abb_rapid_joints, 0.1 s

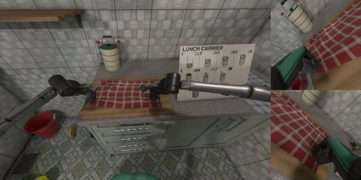R joints 87 49 -97 117 -135 65 -109, 485 -100 940, 0 1 -100, 99 15 0, 0, tips 16 40 123, 16 55 124, 7 45 63, -10 43 56, -22 42 51. L joints 26 57 -29 121 39 -73 41, 481 236 941, 1 -2 -100, -100 5 -1, 0, tips 15 -38 125, 17 -53 126, 6 -45 63, -10 -43 56, -22 -41 51. Torso joints 303. Base. Head 0 40. Camera 115 0 1363, 72 0 -69, 0 -100 0
T_ROB_R: MoveAbsJ [86.5,49.1,-97.3,116.8,-135.2,64.7,-108.9], vmax, fine, tool0;
T_ROB_R: g_MoveTo 0.0;
T_ROB_R: Set_thumb [15.9,40.2,122.8];
T_ROB_R: Set_index [16.3,55.3,124.2];
T_ROB_R: Set_middle [6.9,45.2,63.1];
T_ROB_R: Set_ring [-10.1,42.8,56.0];
T_ROB_R: Set_little [-21.9,42.0,51.0];
T_ROB_L: MoveAbsJ [26.0,56.9,-28.8,121.0,38.8,-72.8,40.8], vmax, fine, tool0;
T_ROB_L: g_MoveTo 0.0;
T_ROB_L: Set_thumb [14.7,-38.5,125.2];
T_ROB_L: Set_index [16.6,-52.6,125.9];
T_ROB_L: Set_middle [6.4,-44.8,62.8];
T_ROB_L: Set_ring [-10.0,-43.0,55.8];
T_ROB_L: Set_little [-21.8,-41.3,50.8];
Set_torso [302.8];
Set_base [0.0,0.0,0.0];
Set_head [0.1,39.9];

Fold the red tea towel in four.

T_ROB_R: MoveAbsJ [86.6,49.8,-97.3,118.2,-135.7,65.2,-108.2], vmax, fine, tool0;
T_ROB_R: Set_thumb [16.9,51.4,118.7];
T_ROB_R: Set_index [18.3,43.4,118.9];
T_ROB_R: Set_middle [6.8,45.2,63.1];
T_ROB_R: Set_ring [-10.2,43.1,55.8];
T_ROB_R: Set_little [-21.5,41.9,51.0];
T_ROB_L: MoveAbsJ [25.2,57.8,-28.2,122.4,38.8,-72.8,41.6], vmax, fine, tool0;
T_ROB_L: Set_thumb [17.3,-60.0,116.6];
T_ROB_L: Set_index [20.2,-32.1,117.3];
T_ROB_L: Set_middle [6.4,-44.6,63.4];
T_ROB_L: Set_ring [-10.1,-43.3,55.7];
T_ROB_L: Set_little [-21.4,-41.3,50.7];
Set_base [-10.1,-1.1,0.5];
Set_head [0.0,39.9];
